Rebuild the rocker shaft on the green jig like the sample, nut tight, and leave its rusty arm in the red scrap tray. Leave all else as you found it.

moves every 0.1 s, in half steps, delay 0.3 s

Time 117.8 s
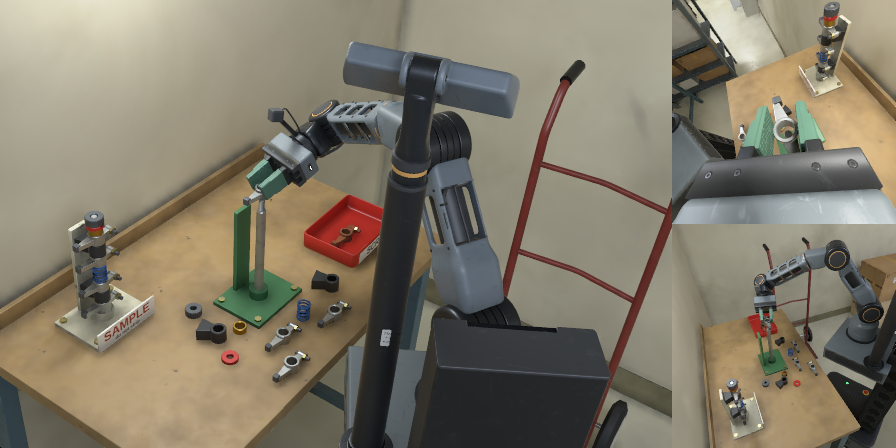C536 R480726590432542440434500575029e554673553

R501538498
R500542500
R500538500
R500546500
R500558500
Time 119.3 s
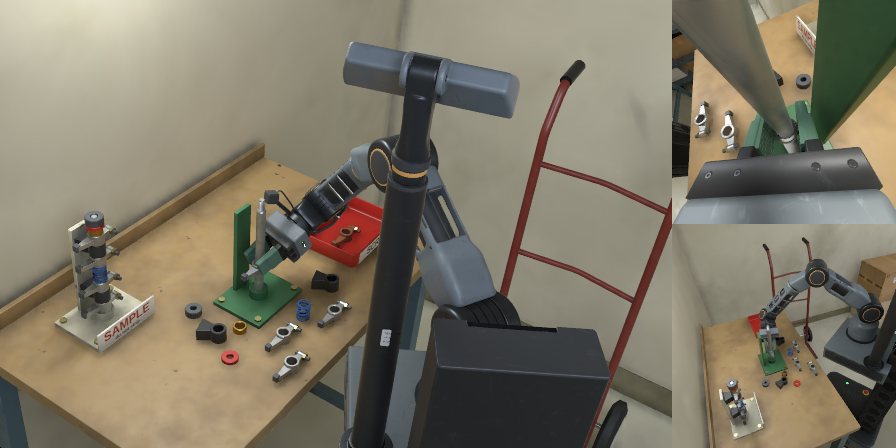C536 R479776590432542440433500575029e544694570

R500510500
R500504500
hold
hold
R500502500500500500517
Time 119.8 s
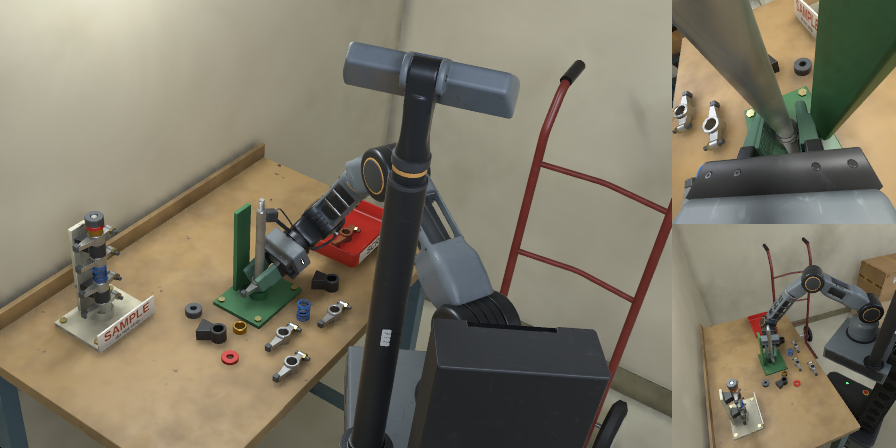C536 R479783590432542440433500575029e542698572

hold
hold
hold
hold
hold
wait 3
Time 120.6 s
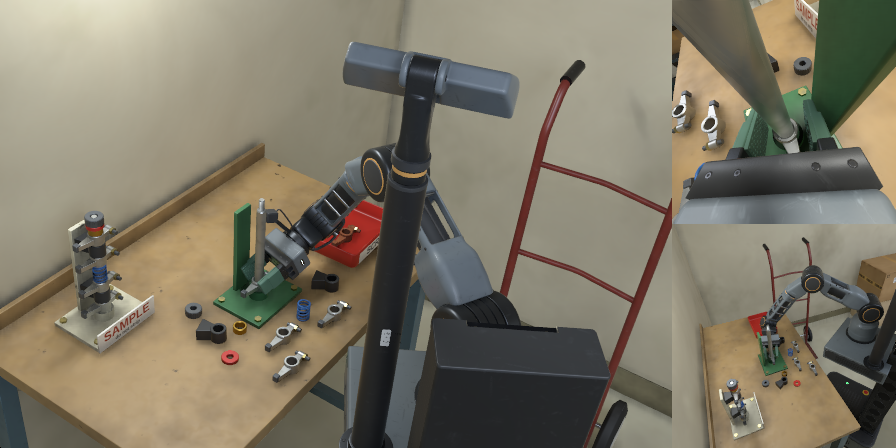C536 R479783590432542440434500575046e542699572

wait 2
R517490515
R534480529500504500503
R550474534501514498500
R554476530501524498500
R554480522501532498500
R552484519499534497500
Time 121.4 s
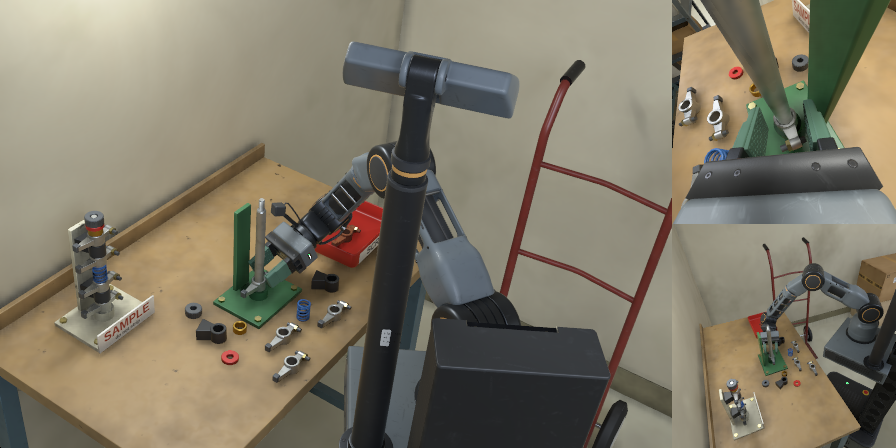C536 R486780595430542443437500578049e547696573

R548486517499534497500
R549486515501534498500
R552488514501534498500
R552490514501534498500
R552496514499536497500
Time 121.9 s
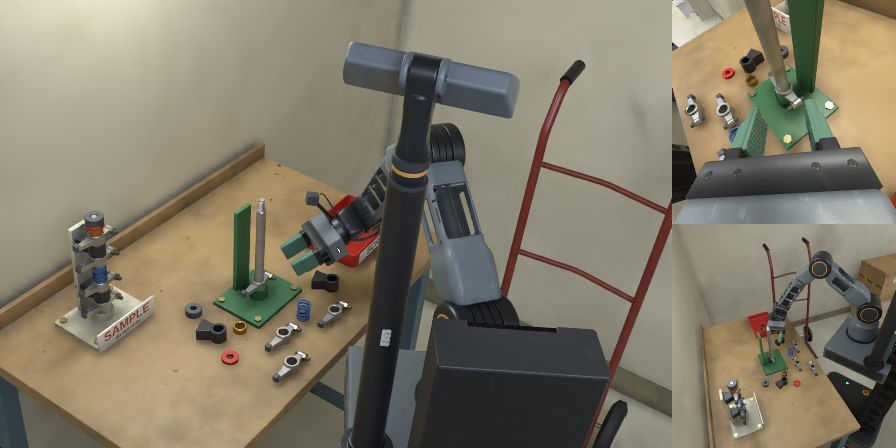C536 R500775601416544468464500593049e558685569

R551500512499534497500
R547506511501530498500
R539512509501526498500
R525524505498518499500
R514530504498510499500
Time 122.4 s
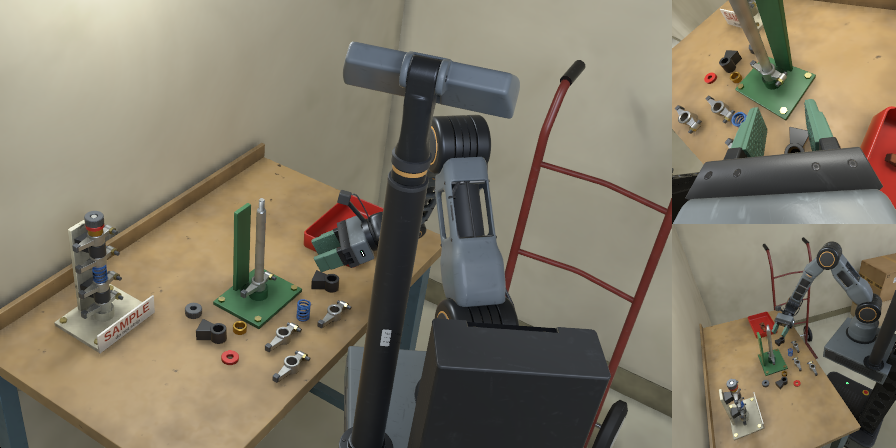C536 R515775605411545497497500600049e567678565

R506522501500504500500
R502508501
hold
hold
R500524500
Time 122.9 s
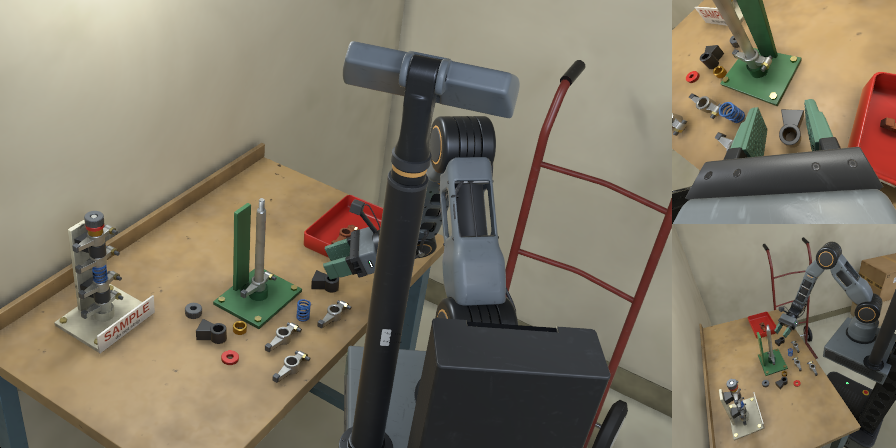C536 R517779605411546503504501600049e568680567

R498546499
R500548500
R500536500
R501520498
hold
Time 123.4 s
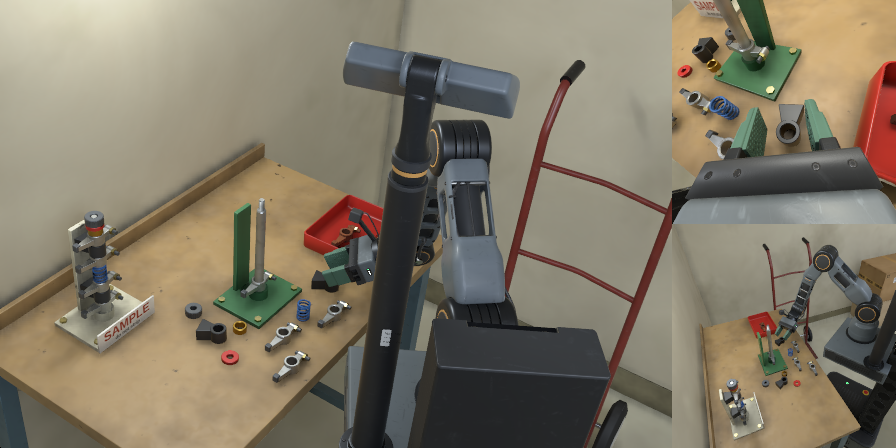C536 R517787605411546503504501600049e567685572

R500500500
R500500500500500500460
R500500500500500500460
R500500500500500500460
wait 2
R500500500500500500460
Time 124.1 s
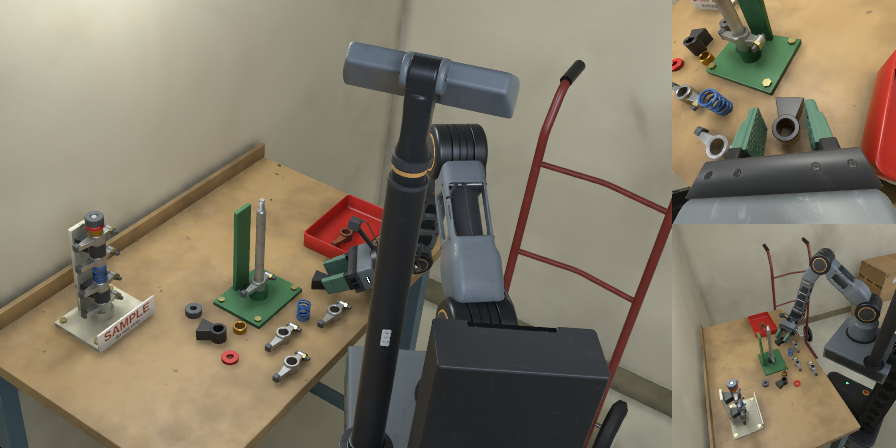C536 R517790605411546503504501600049e567687574

hold
hold
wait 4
R500474500
R496446500500502500500
R486424496500506500500
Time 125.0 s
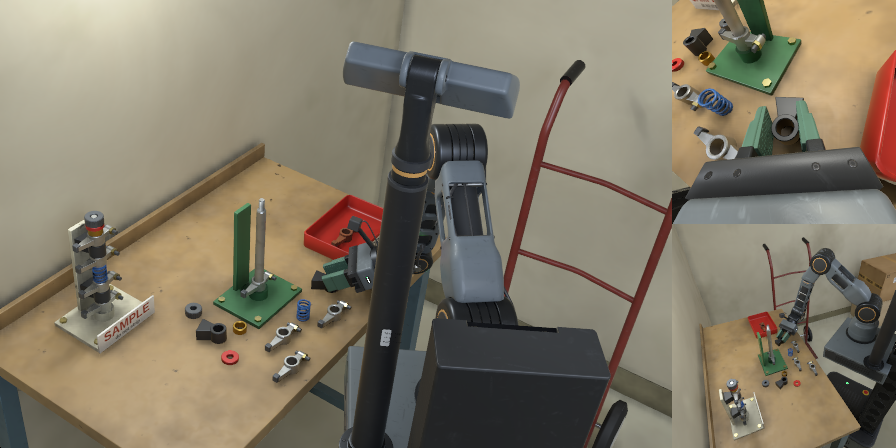C536 R517790605411546503504501600031e567687574

R474412494500508500500
R465404493502510501500
R463402492501512503500
R461404491501512503500
R458404489501512503500
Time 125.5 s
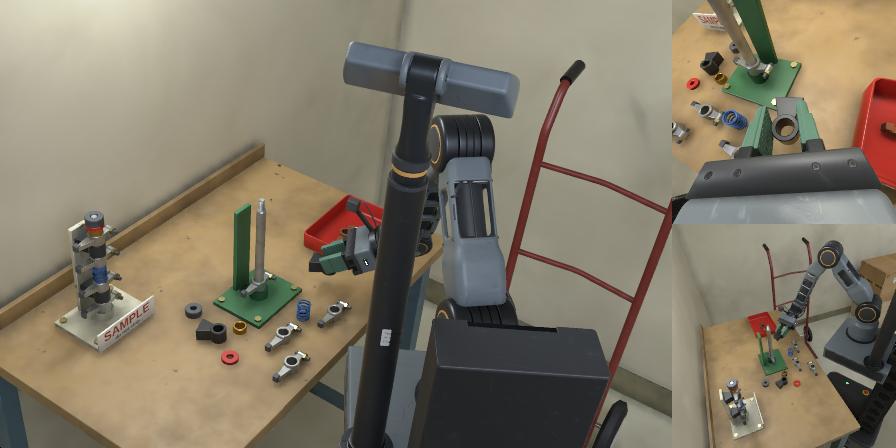C536 R512769604411546509510501600031e566673559

R456406488501512503500
R453404489501512503500
R452406488502514501500
R448410486502514501500
R443414483501512503500
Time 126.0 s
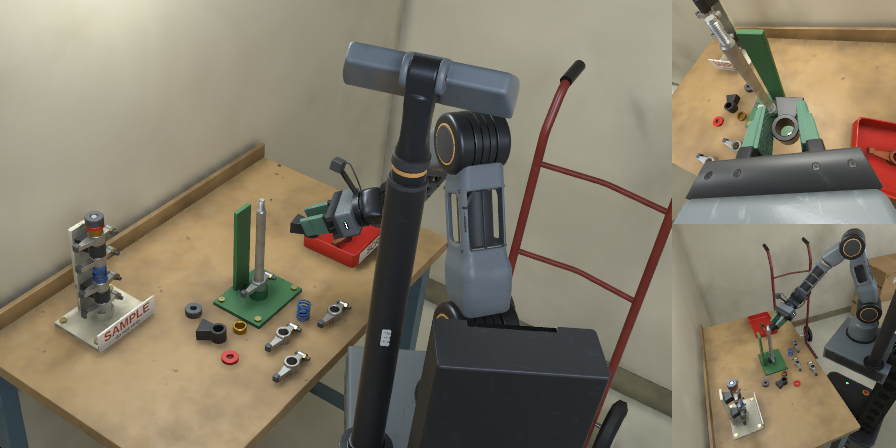C536 R501744601412544519521501598031e567661536

R439422481501512503500
R439446481502510501500
R444472481502508501500
R461502487499506502500
R479522492
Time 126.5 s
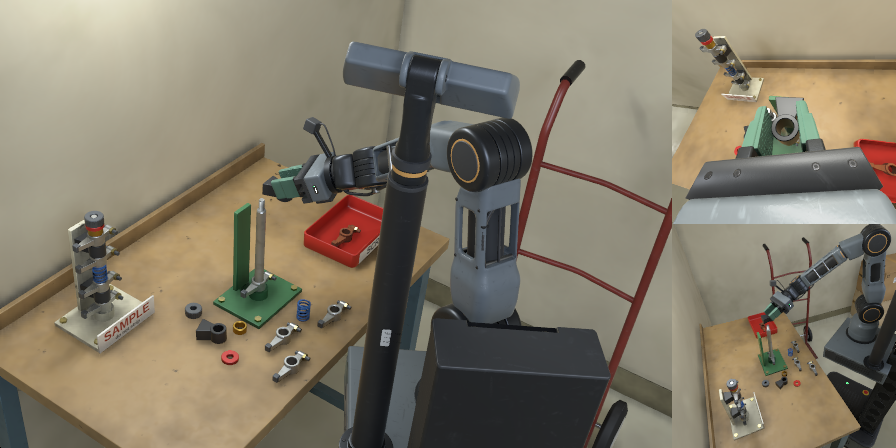C536 R487723597414543529532500595031e570658522

R491518495
R498508499
hold
hold
hold
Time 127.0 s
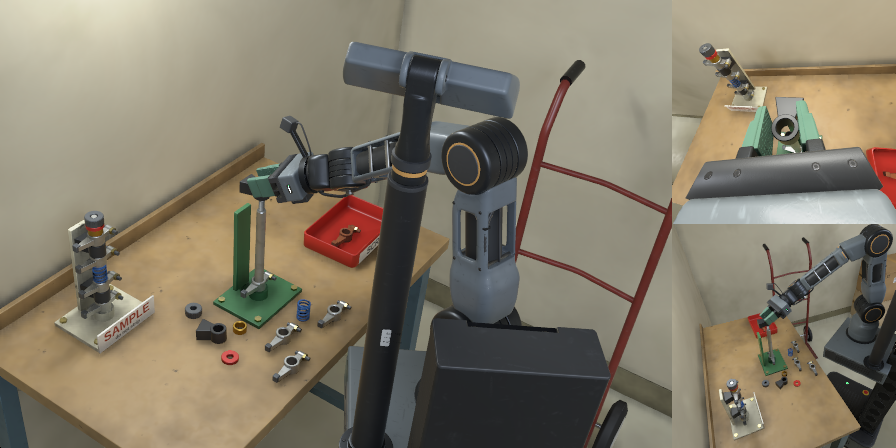C536 R479725594415542532535501594031e568658523

hold
R500520500
R500540500
R500546500
R500540500
R501552498
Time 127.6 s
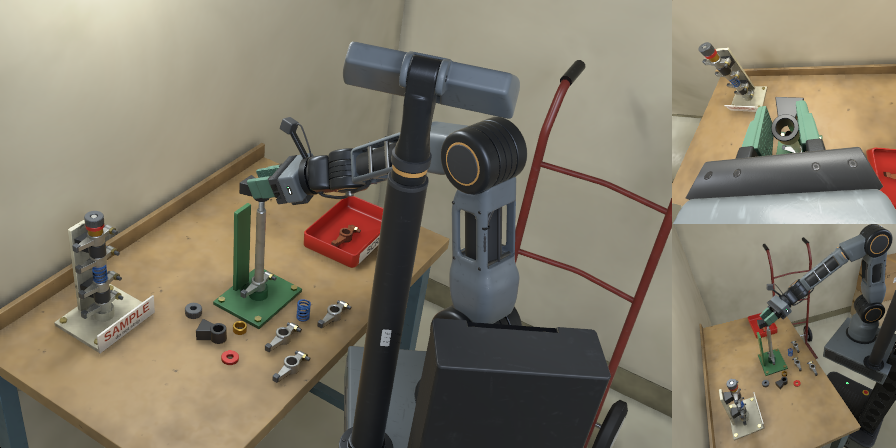C536 R479728594415542532535501594031e566659525

R500572500
R500590500
R500602500
R500608500
R500606500
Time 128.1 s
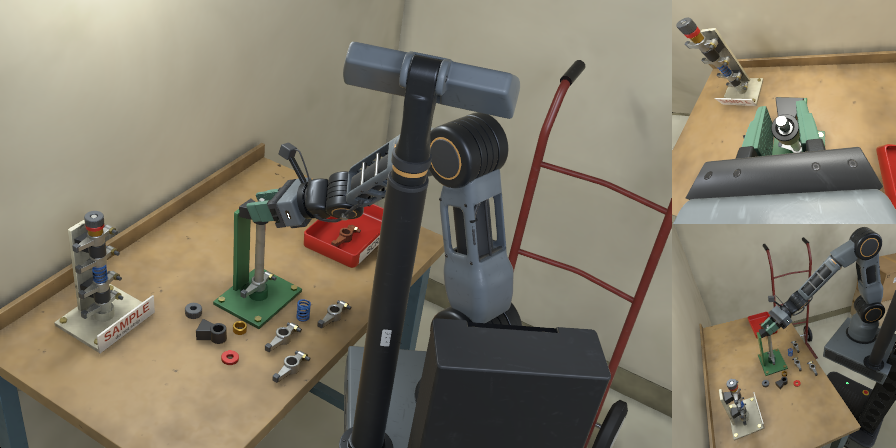C536 R479746594415542532535501594031e559662534

R501594498
R501576498
R503554499
R500532500
R500514500
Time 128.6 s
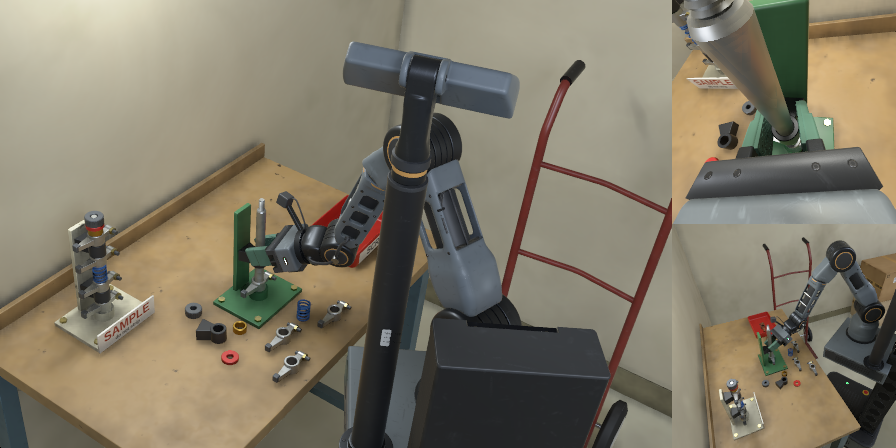C536 R479770594415542532535501594031e546674550

hold
R501502498
hold
R501502498501500498517
hold
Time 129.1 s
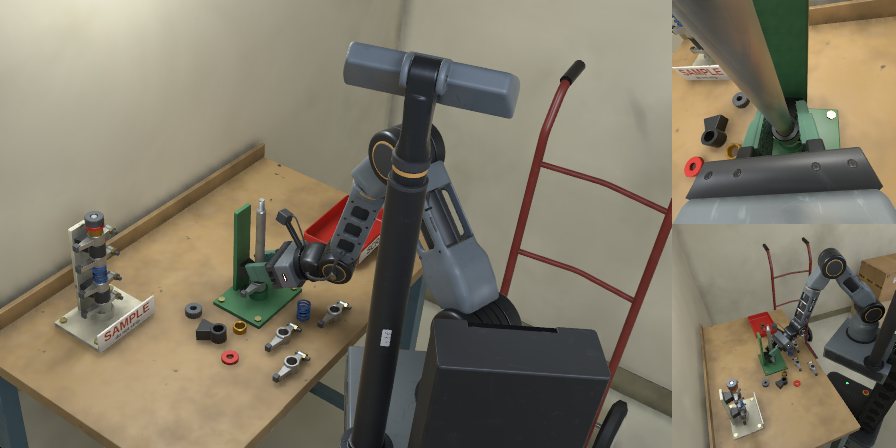C536 R479776594415542532535500594031e543677553

hold
hold
hold
hold
hold
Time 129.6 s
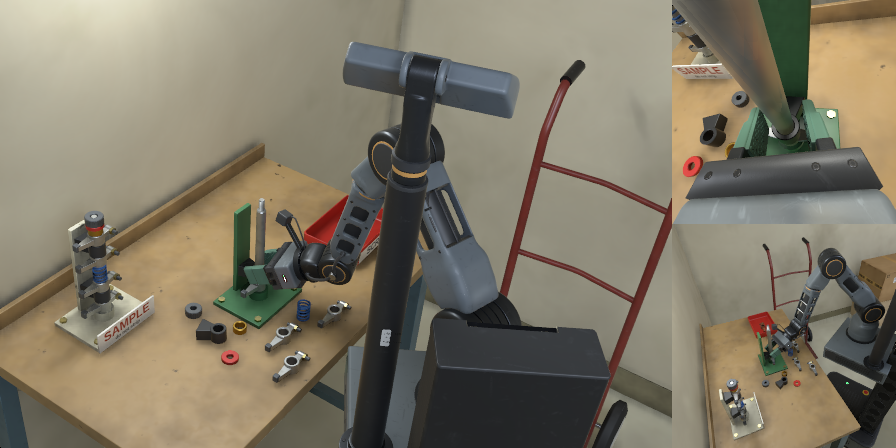C536 R479777594415542532535500594048e543677553

hold
R523488493
R547478483499496502500
R563478476499476502500
R564486475500456500500
R564494477500444500500
R563496476500442500500
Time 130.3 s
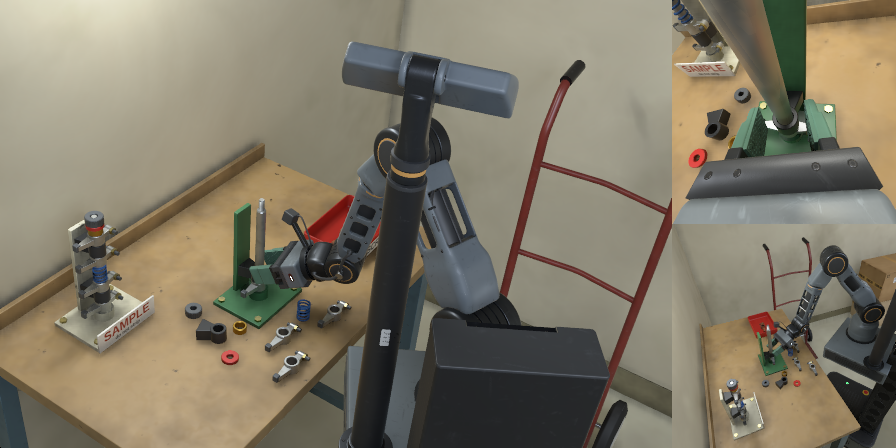C536 R488773591413542526529500596048e550674552

R562500478500440500500
R564504477498440499500
R566508478498440499500
R565510480500440500500
R559516483500444500500
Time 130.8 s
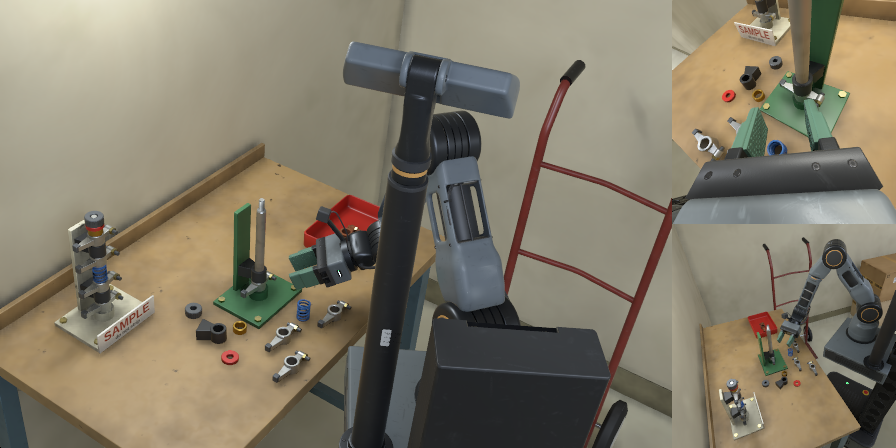C536 R503772585411542485483499598048e561675560

R553522485498450499500
R537532489498464499500
R519536495500478500500
R508524498500490500500
R503508499
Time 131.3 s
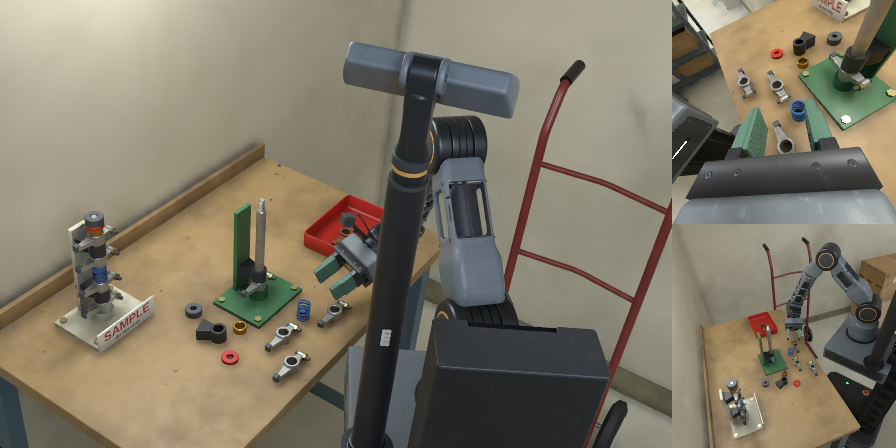C536 R519777581430542443437500578048e564682569

hold
hold
hold
R500524500
R500546500
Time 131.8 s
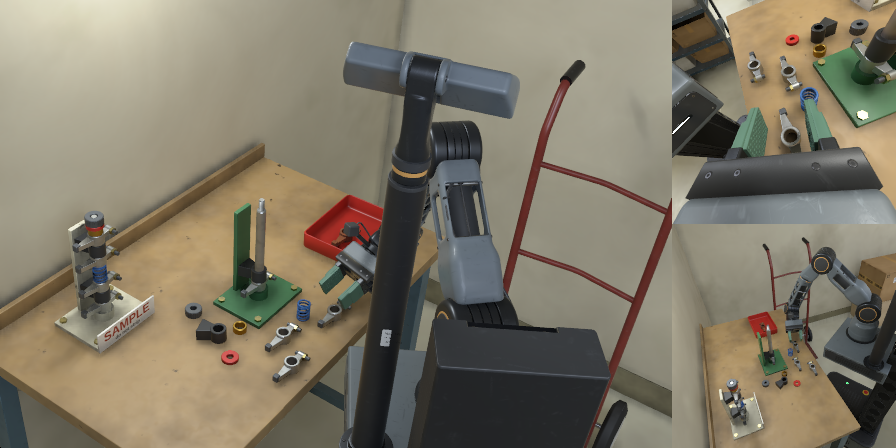C536 R520781580432542440434500575048e564685571

R500550500
R500538500
R500520500
R500506500
hold
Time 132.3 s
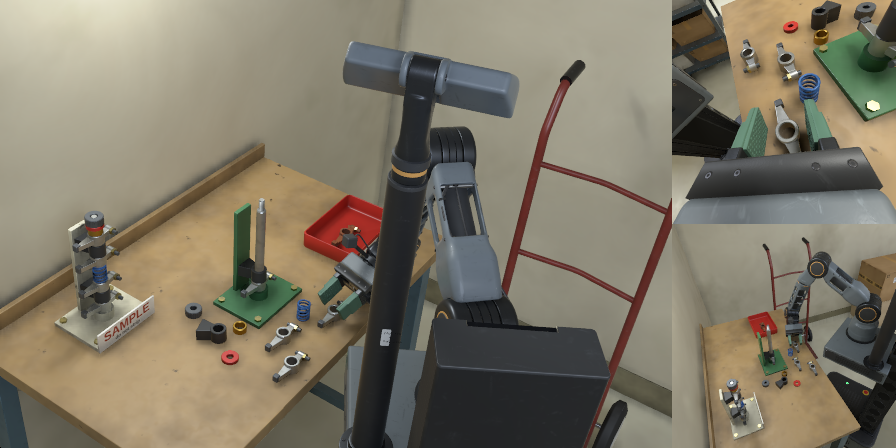C536 R520790580432542440433500575048e562692576

R500500500500500500460
R500500500500500500460
R500500500500500500460
hold
R500500500500500500460
R500500500500500500465
hold
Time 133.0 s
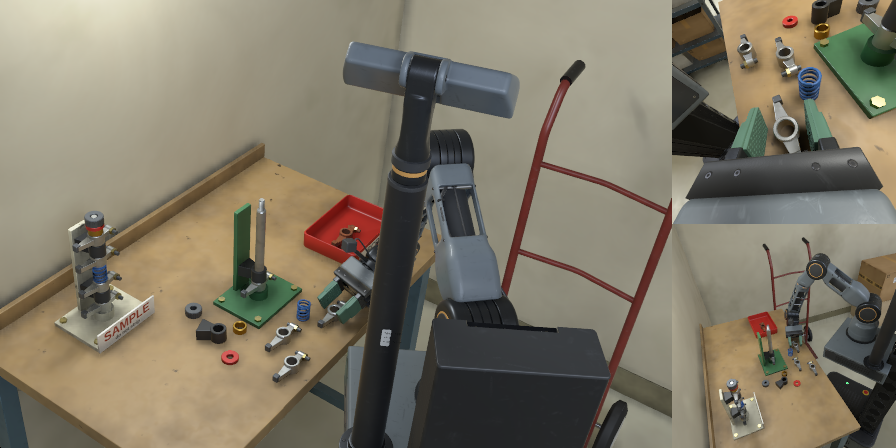C536 R520791580432542440434500575035e562692576

hold
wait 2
R500474500
R497448501
R485424503
R471412506
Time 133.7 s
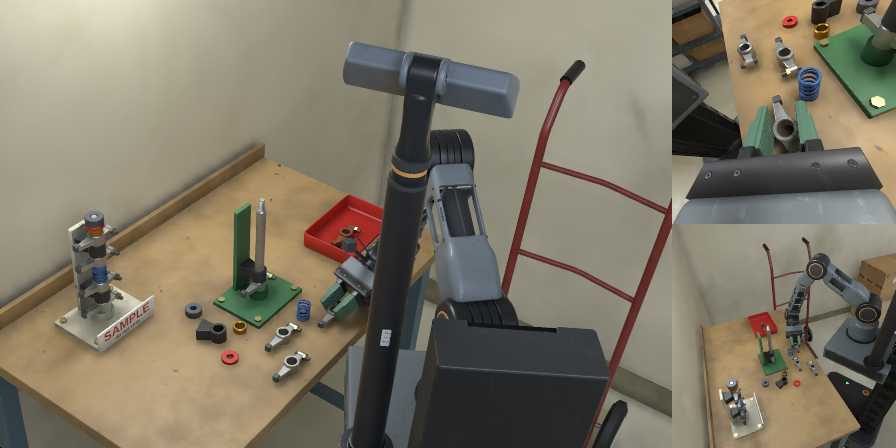C536 R520790580432542440434500575029e562691575

R461406507
R457404510
R454408510
R453408512
R453406512
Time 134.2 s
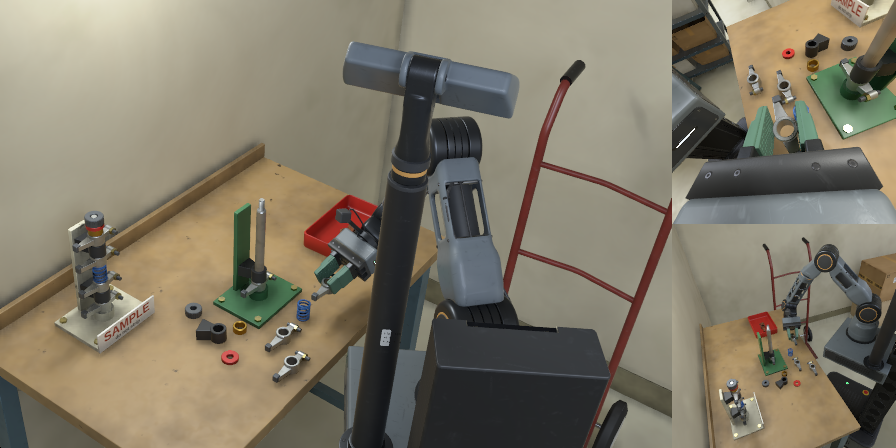C536 R513768582433543440434500575029e562677563

R453406512
R451408513
R448412514
R444414516
R440422518
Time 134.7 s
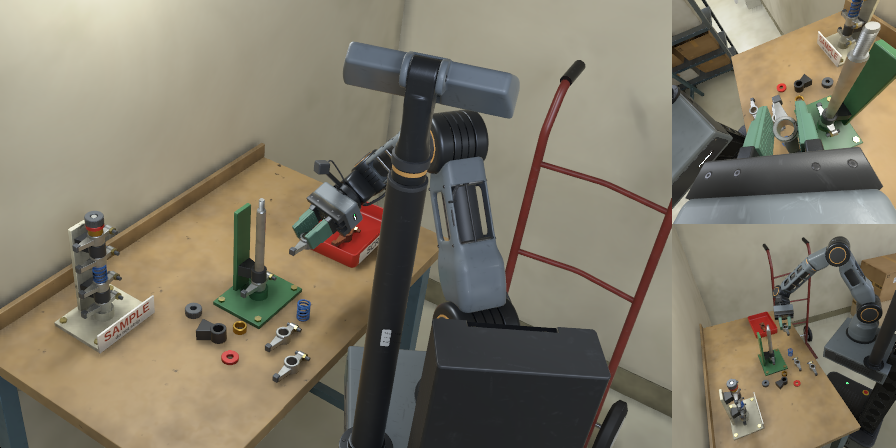C536 R499741585433543440433500575029e560670552

R438440519
R440466518
R457498514
R474518508
R491516504
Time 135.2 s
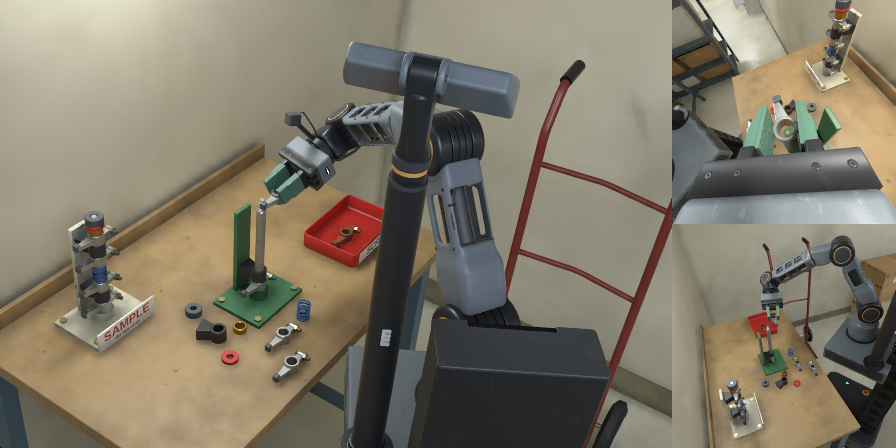C536 R483723589433542439433500574029e556671551

R497506501
hold
hold
R502520501
R502538501
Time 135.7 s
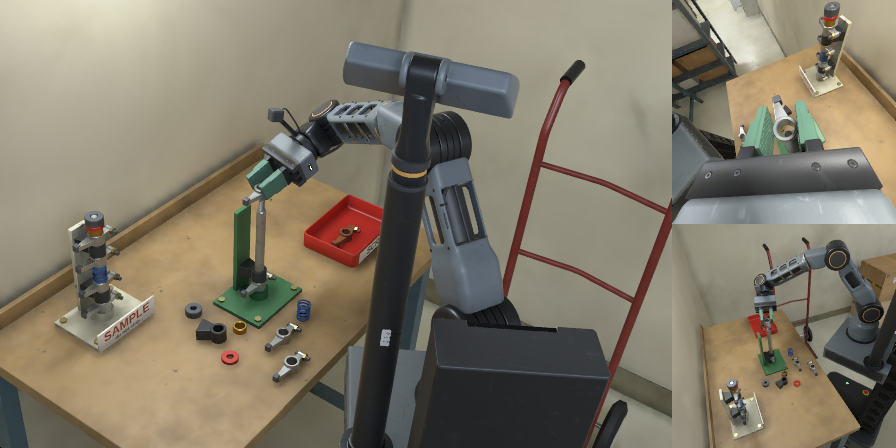C536 R480726590432542440434500575029e554672553

R500542500
R500538500
R501544498
R502554501
R500572500
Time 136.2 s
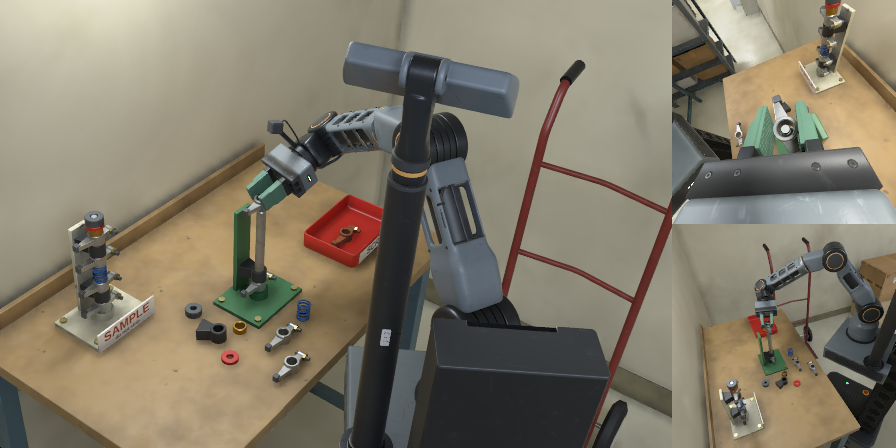C536 R480734590432542440434500575029e552675555

R500588500
R500598500
R500596500
R500582500
R500564500
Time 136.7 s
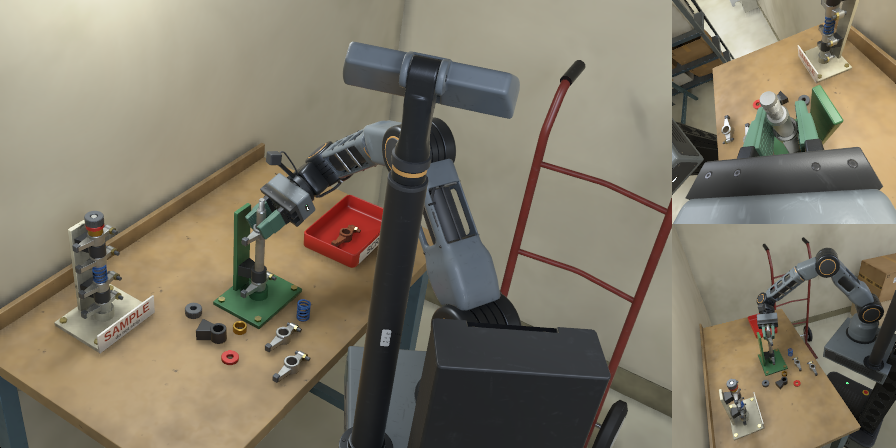C536 R480755591432542439433500575029e548682562

R500544500
R500526500
R500512500
hold
hold
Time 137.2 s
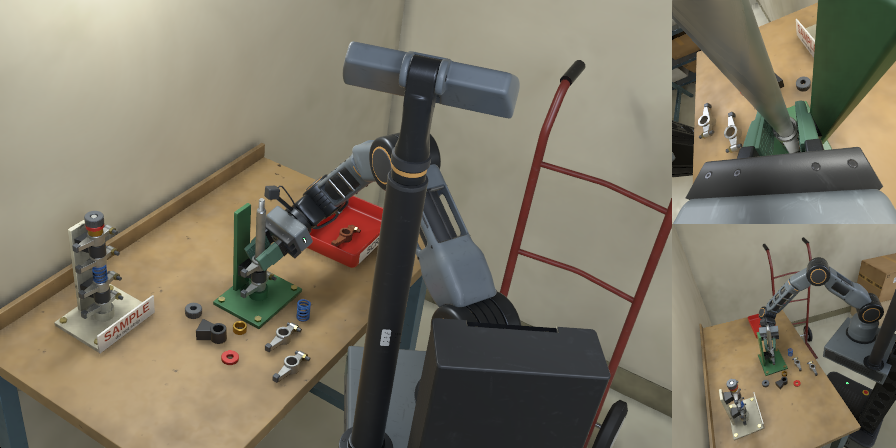C536 R480770591432542440434500575029e545691568

R500502500500500500517
hold
hold
hold
hold
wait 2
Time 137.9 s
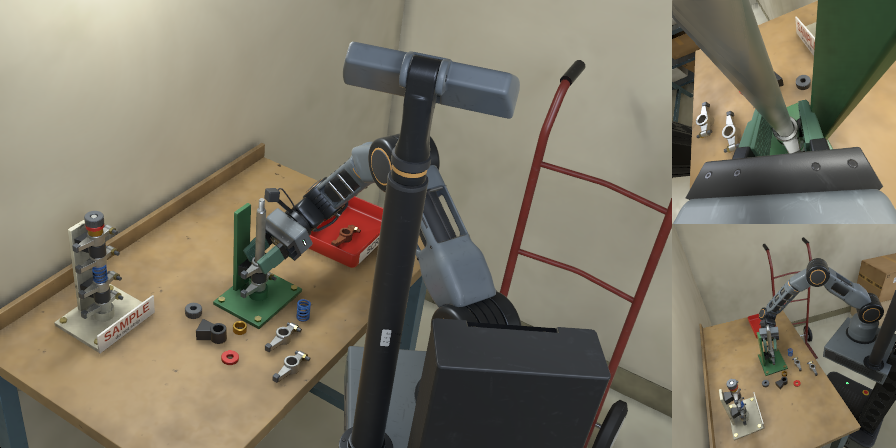C536 R480771591432542440434500575046e545691568

hold
hold
hold
R502500501
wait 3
R515490514
R531480525
R549472524500504500500
